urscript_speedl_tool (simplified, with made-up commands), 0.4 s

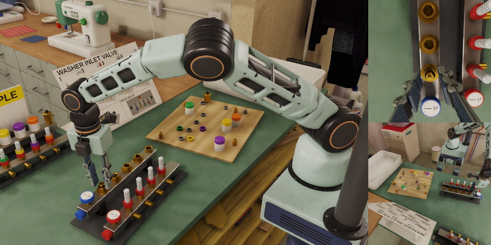R -245 657 770, 3 100 6, 96 -1 -29, 32. Base. Camera 765, -1 52 86, 100 1 0

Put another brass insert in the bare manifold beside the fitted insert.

speedl(in_tool([0.049, 0.003, -0.079, 0.00, 0.00, 0.00]), a=5)
rq_move(197)
set_base([0.000, 0.000, 0.000])
